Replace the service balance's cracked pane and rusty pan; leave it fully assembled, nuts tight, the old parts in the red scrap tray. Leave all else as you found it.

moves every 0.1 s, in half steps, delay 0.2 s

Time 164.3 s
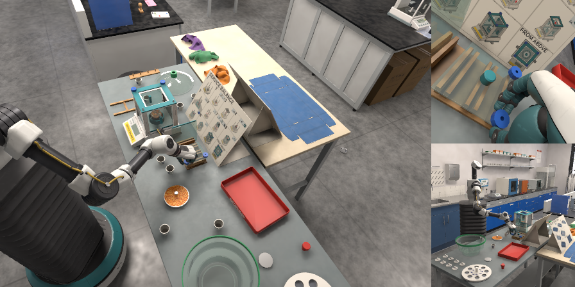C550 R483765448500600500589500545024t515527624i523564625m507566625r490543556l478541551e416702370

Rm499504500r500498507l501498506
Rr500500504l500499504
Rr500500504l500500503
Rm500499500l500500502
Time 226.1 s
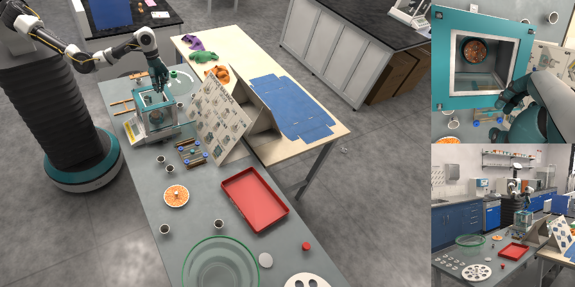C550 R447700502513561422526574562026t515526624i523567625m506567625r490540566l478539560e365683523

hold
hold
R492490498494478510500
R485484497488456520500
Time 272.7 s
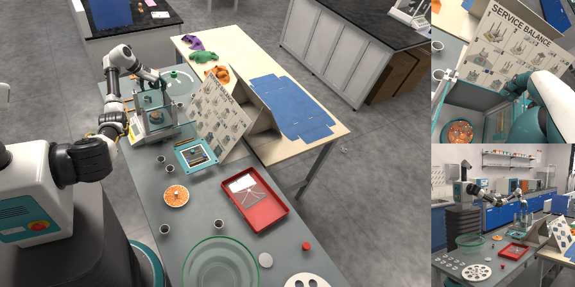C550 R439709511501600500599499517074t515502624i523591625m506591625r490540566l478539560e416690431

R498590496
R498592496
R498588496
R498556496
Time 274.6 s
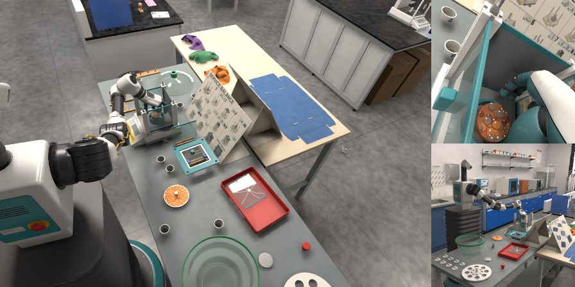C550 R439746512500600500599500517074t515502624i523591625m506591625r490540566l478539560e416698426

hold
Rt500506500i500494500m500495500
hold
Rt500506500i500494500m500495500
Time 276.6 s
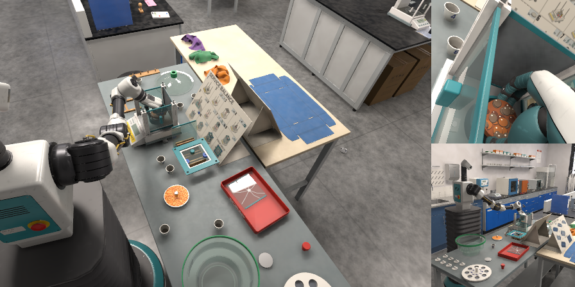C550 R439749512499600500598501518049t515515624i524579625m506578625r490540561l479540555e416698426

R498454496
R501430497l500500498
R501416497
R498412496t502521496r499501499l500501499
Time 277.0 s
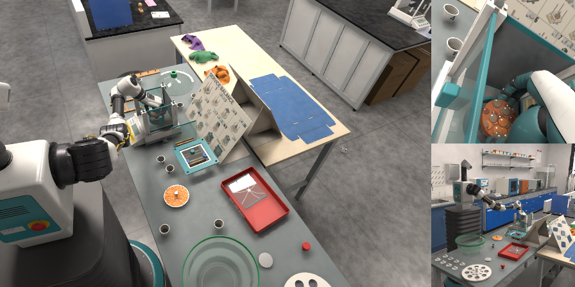C550 R439745512499600500598501518049t515515624i524579625m507578625r490541558l479541553e416699426

R498410496
R499410498
R499410498r500502499
R498412496
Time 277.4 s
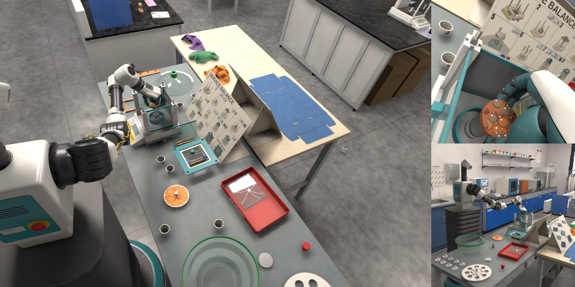C550 R439730511499600500598501518049t515515624i524579625m507578625r490541557l478542551e417697427

R498410496
R497416499
R497430504
R497450504
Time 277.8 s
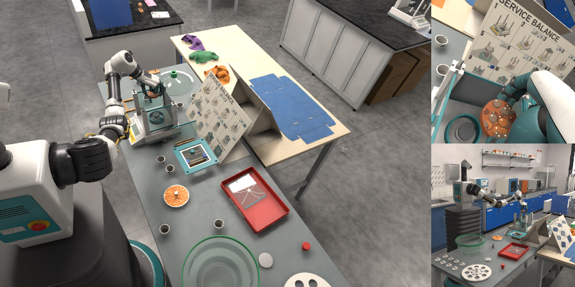C550 R439713511499600500598501518049t515515624i524579625m507578625r490543556l478542551e416691431

hold
R499490498501500497500
hold
hold
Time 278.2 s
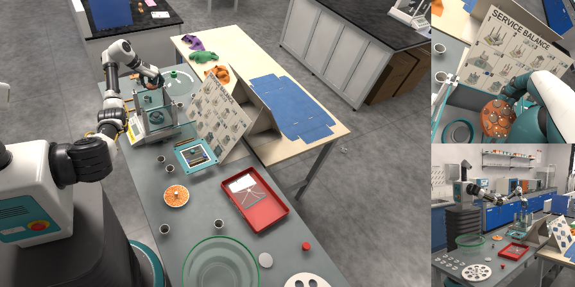C550 R439703512499600500598501518049t515515624i524579625m507578625r490543556l478542551e415686434

B500500499
B498499492
B495497478
B492494462
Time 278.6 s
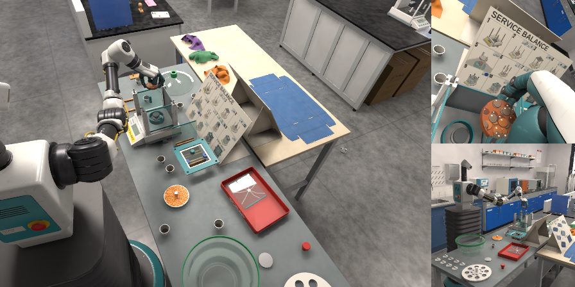C550 R439703512501600501598499518049t515515624i524579625m507578625r490543556l478542551e415686433

R503494494501500502500 B489492447
B486490437
B484490431
B484490428
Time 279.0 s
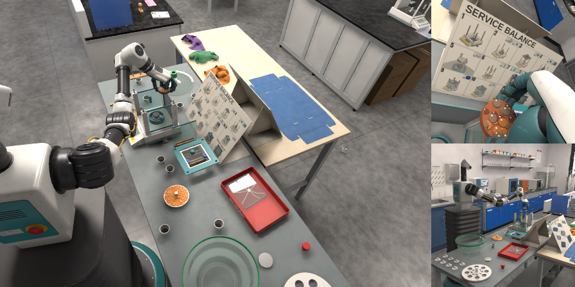C550 R458703504501600500600499507049t515515624i524579625m507578625r490543556l478542551e427686427

B485490430
B486491437
B488492446
B491494459
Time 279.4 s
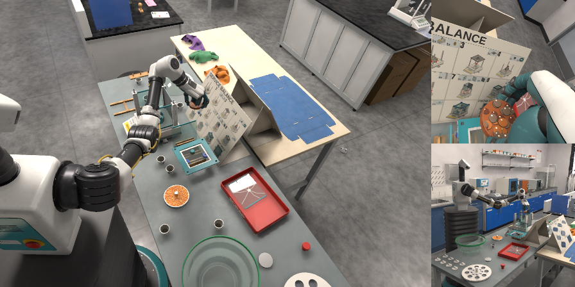C550 R495703479500600501599500487049t515515624i524579625m507578625r490543556l478542551e449686411

B495497475
B498498488
B498497488
B497494476
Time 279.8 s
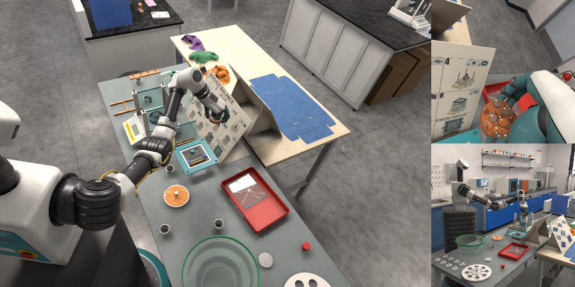C550 R515703461500600501597500475049t515515624i524579625m507578625r490543556l478542551e460686400

B495491459
B493488445
B491486435
B490484429
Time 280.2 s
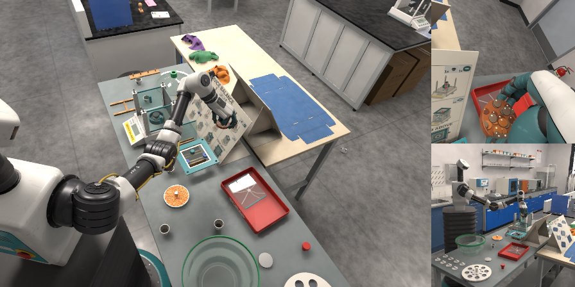C550 R525703452501600500595500468049t515515624i524579625m507578625r490543556l478542551e467686393

B490484429
B490485430
B492487437
B493489449
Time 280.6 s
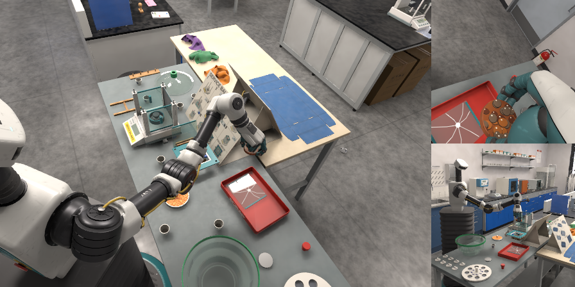C550 R552703417500600501586500450049t515515624i524579625m507578625r490543556l478542551e483686372

B495492462
B497495477
R496496500
hold
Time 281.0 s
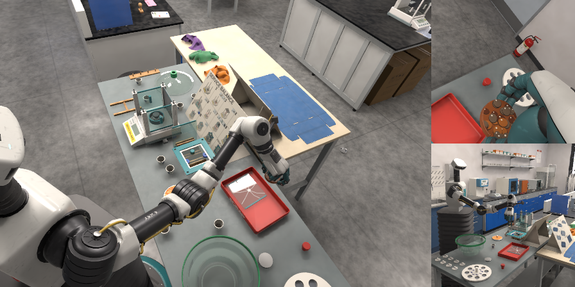C550 R567703388500600501578500437049t515515624i524579625m507578625r490543556l478542551e492686354

hold
hold
hold
R500520500500486500500
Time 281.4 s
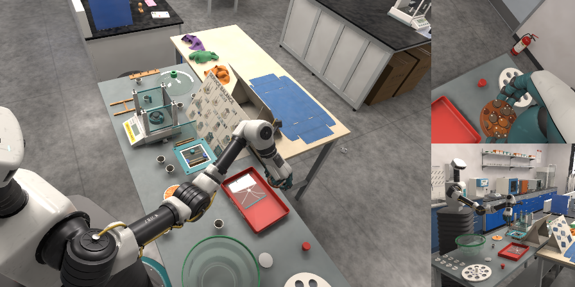C550 R568703386500600500577500436049t515515624i524579625m507578625r490543556l478542551e493686353

R503548505500468500500
R505578509498452501500
R508592510500442500500
R508600510500436500500
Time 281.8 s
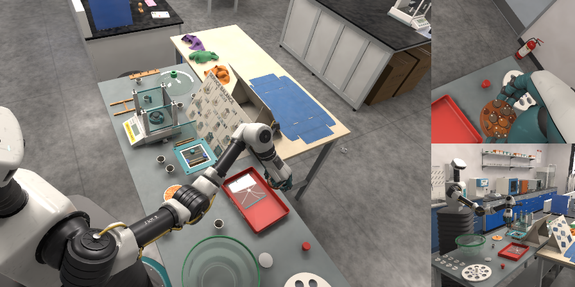C550 R569708386500600500582500443049t515515624i524579625m507578625r490543556l478542551e492690351

R507604508500432500500
R504602507500432500500
R502602508500434500500
R501604506502434499500
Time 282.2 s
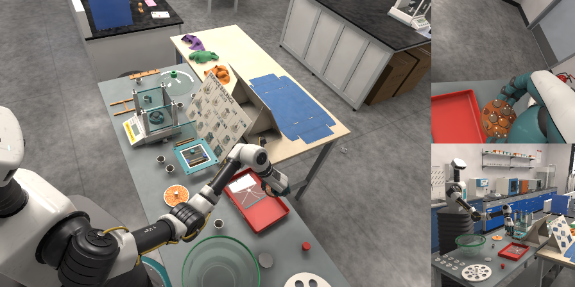C550 R571727388499600499598501481049t515515624i524579625m507578625r490543556l478542551e489702341

R498602505502434499500
R499588503504444498500t503522497
R499566503504456498500
R498538501504474498500
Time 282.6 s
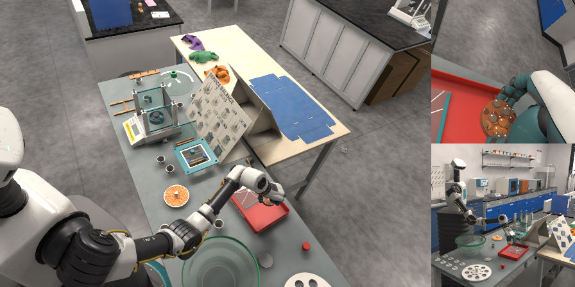C550 R571748389499600499597501526049t515515624i524579625m507578625r490543556l478542551e487710331

R497512499502490499500
R496498500
hold
hold
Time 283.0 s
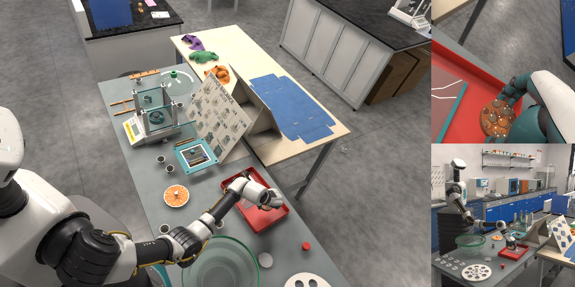C550 R572758390500600500589500545049t516515625i524579625m507577625r490543556l478542551e488712327

R496520500
R494546501
R494560501
R496554500t501522496
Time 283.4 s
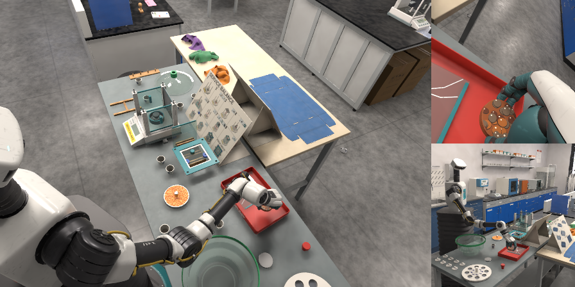C550 R571762390500600500589500545049t516515625i524579625m507577625r490543556l478542551e487712328

R497542499
R497530499
R497514499
hold
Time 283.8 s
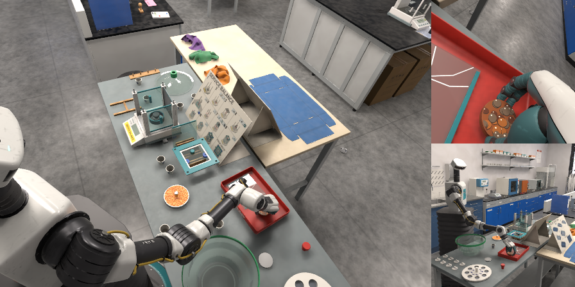C550 R571771390500600500589500545049t516514625i524579625m507577625r490543556l478542551e487711329

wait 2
Rt500517498i499490499m500492499
Rt500506500i500497500m500497500
Rt500499500i500501500m500501500
Rt500497500i500503500m500503500
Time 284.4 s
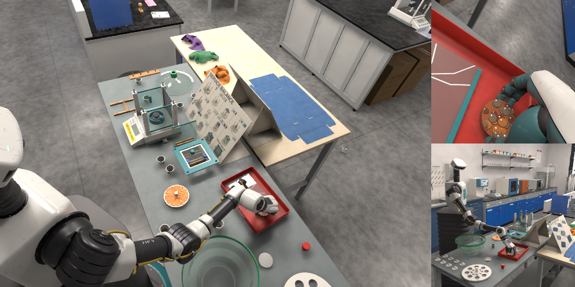C550 R571772390500600500589500545049t516514625i524579626m507578625r490543556l478542551e487711330

Rt500496500i500505500m500505500
Rt500494500i500508500m500509500r500498504l501498502
Rt500493500i499507500m500509500r500499504l500499503
Ri499503500m500508500r500498507l501498506
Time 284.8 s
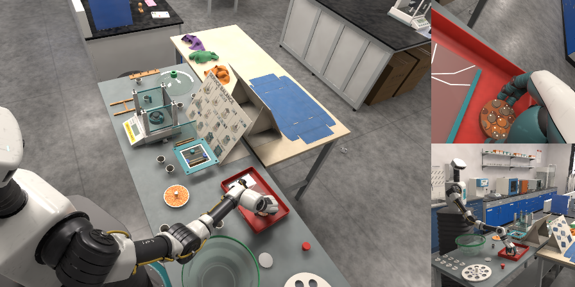C550 R571772390500600500589500545056t516511625i524583626m507581625r490543556l478542551e487711330

Rt499497499i500499500r500500504l500499504
Rt499501500i500500499m500501500r500499506l501499505
Rt500512500i500496500m500494500r500500502l500500501
Rt501521499i499492500m500489499r500500498l500501498
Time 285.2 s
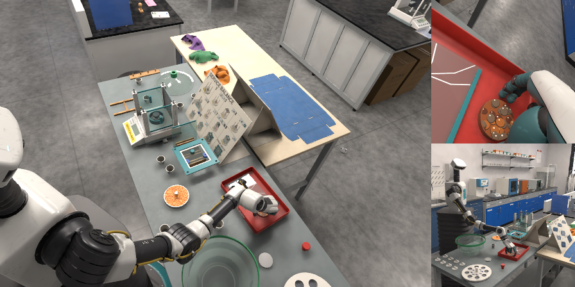C550 R571772390500600500589500545068t515505624i524588626m507589625r490541563l479539557e487711330

Rt501522498i499491500m500488499r500500497l501500497
Rt500494500i500502500m500503501r500500502l500500502
Rt500490500i501504500m500505501r500500502l500499503
Rt499489500m500506501r500500502l500500502
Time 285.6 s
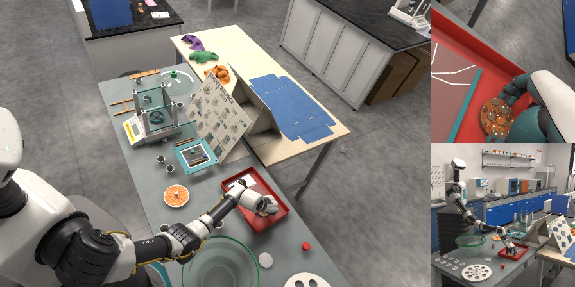C550 R571772390500600500589500545052t515516624i523583625m506582625r490541562l479540556e487711330

Rt500492500i500501500r500500501l500500501
R497484499t500494500i500505500m500511500
R497464499t500497500m500511500
R501446497500496500500m500506500
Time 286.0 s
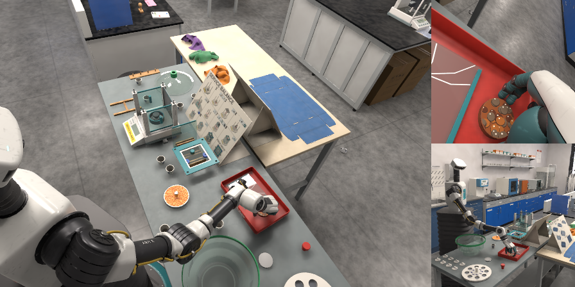C550 R571772390500600500589500545070t515503625i524588626m507589626r490541565l478539559e487711330

R501438493499492503500m500499500
R506442462501476502500m500497500
R515446428503456501500m500497500
R511458405502440499500
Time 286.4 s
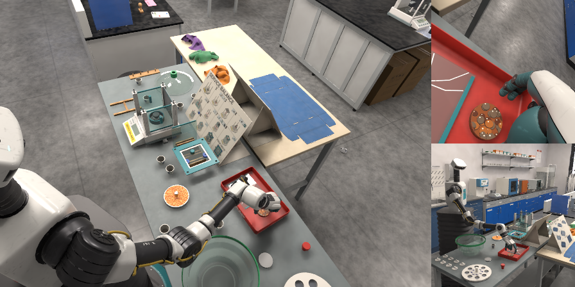C550 R571763389499600500588501548076t515502624i524591625m507594625r490541566l478539560e487712328

R504464404501434497500
R491476409497432499500
R484486413496432502500
R479498413496430505500
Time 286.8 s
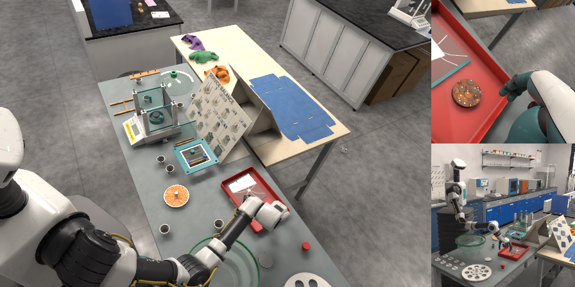C550 R574756372501600500563499578075t515502624i524591625m507592625r490541566l478539560e495713307

R477506410498430505500
R476510408500432504500
R475510404504434503500
R476508411504440500500
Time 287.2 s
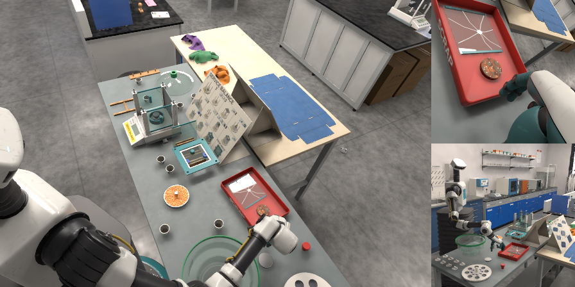C550 R570756355499600498521503598075t515502624i524591625m507592625r490541566l478539560e502706287

R478506423504448500500
R485502449504466498500
R494498476502484499500
hold
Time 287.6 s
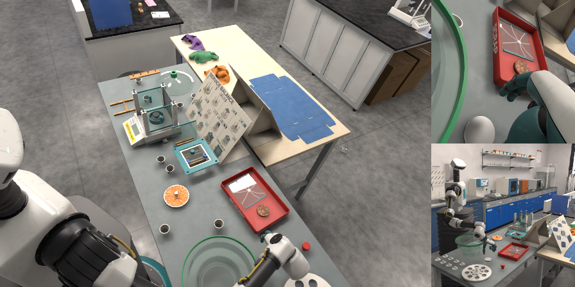C550 R566758339500600500483500599075t515502624i524591625m507592625r490541566l478539560e506697275

hold
hold
R497498499
hold
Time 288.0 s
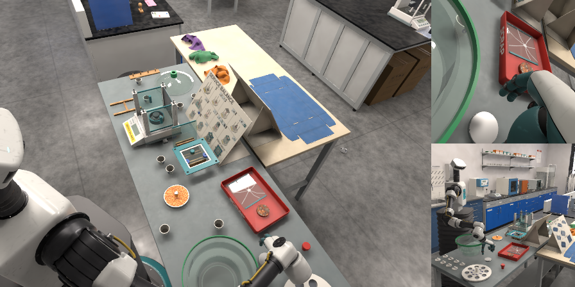C550 R566758337500600500479500598075t515502624i524591625m507592625r490541566l478539560e507696273

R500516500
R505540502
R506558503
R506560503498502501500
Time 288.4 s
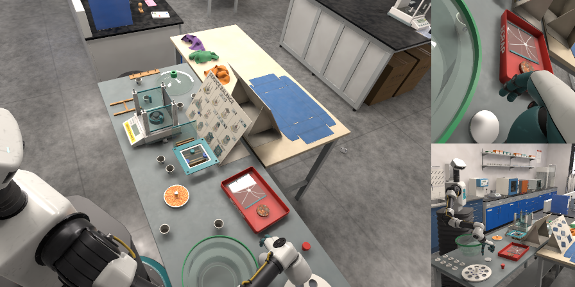C550 R567761337500600500479500598075t515502624i524591625m507592625r490541566l478539560e507696274

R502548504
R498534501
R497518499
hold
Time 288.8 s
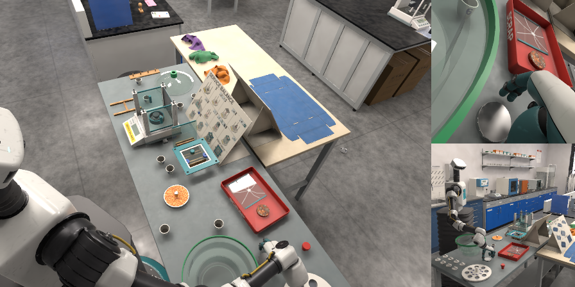C550 R568772338499600500480500598075t515502624i524591625m507592625r490541566l478539560e506701283

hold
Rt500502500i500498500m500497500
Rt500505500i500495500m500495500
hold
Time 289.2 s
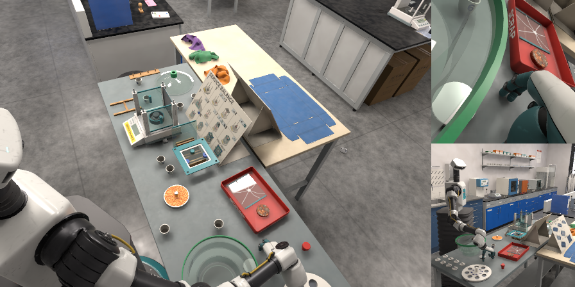C550 R568773338500600501480499598075t515502624i524591625m507592625r490541566l478539560e506702285

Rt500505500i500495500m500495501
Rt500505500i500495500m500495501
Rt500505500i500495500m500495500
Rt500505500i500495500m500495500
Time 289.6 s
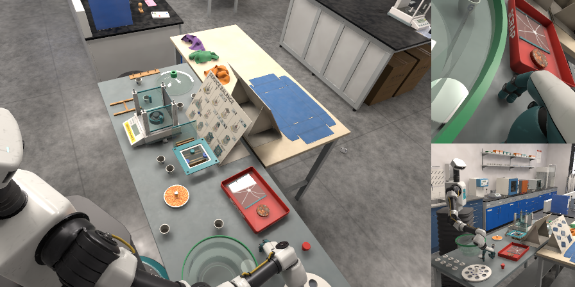C550 R568773338500600500480500598066t515506624i524585625m507588625r490541566l478539560e506702285

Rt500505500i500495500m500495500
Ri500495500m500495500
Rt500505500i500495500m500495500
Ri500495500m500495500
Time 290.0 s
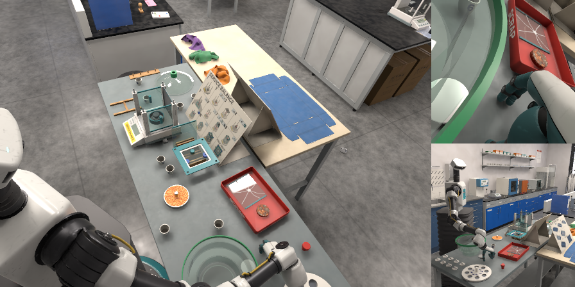C550 R568773338500600500480500598056t515511624i524580625m507584625r490541566l478539560e506702285

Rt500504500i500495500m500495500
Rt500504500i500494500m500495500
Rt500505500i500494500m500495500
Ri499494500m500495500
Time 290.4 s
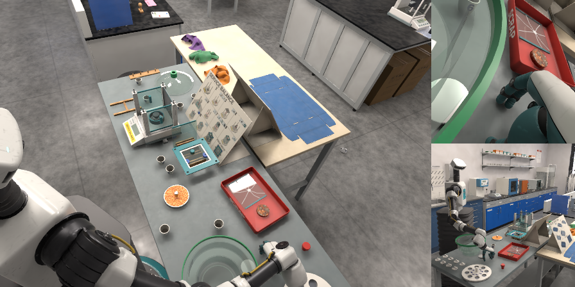C550 R568773338500600500480500598048t515514624i524576626m507577625r490541566l478539560e506702285

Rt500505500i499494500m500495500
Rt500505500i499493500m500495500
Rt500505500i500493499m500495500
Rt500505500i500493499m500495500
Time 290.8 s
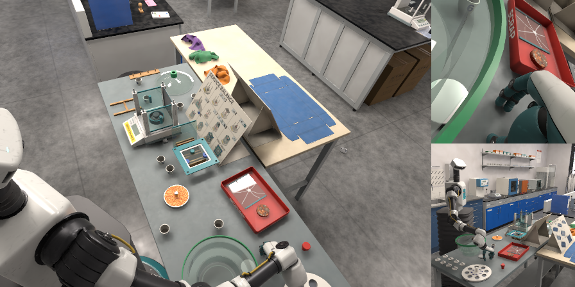C550 R568773338500600500480500598038t515518624i524572626m507571625r490541566l478539560e506702286

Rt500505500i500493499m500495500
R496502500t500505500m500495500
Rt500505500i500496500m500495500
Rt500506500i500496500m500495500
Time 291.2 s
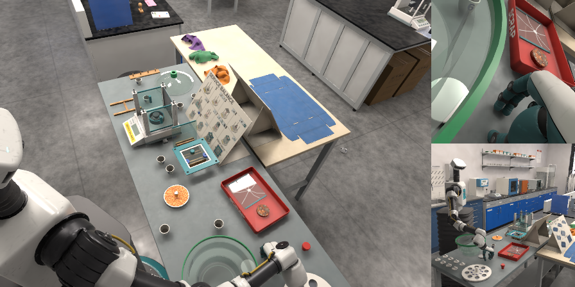C550 R568773337500600500480500598026t515523625i524563625m507564625r490541566l478539560e506702285

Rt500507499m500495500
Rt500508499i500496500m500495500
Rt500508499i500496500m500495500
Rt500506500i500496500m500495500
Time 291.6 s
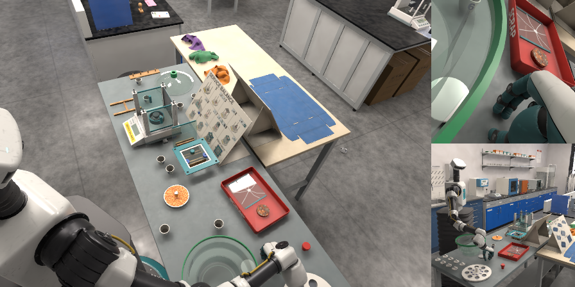C550 R568773337500600499480501598017t515526625i524559625m507558625r490541566l478539560e506702285

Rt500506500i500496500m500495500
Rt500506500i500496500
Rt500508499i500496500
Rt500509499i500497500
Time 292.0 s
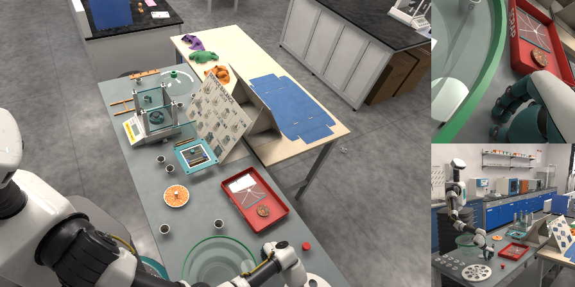C550 R568773337500600499480501598008t515530625i524554625m507552625r490541566l478539560e506702285

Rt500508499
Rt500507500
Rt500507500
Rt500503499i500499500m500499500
